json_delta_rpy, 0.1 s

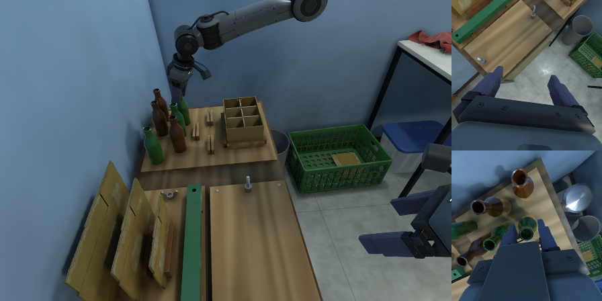R 475 -588 119, 21 -23 -95, -75 -66 -1, 45. L 446 144 214, 10 -55 -83, -99 -10 -5, 94. Base. Camera 759 192 593, -37 -63 -68, -83 56 -7

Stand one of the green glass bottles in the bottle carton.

{"right": {"grip": 0.06}}
